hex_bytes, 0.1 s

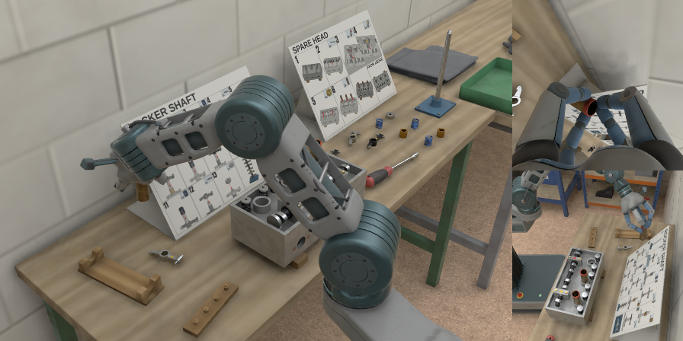R -268 696 1032, -20 64 75, 57 -54 62, 20, tips 0 -29 157, 11 0 151, 0 10 150, -29 0 158. Base. Camera 908, -1 57 82, 100 1 0

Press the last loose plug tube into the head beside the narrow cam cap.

74D8E677481F8057D2F80800800800800800800800800800800800800800800800
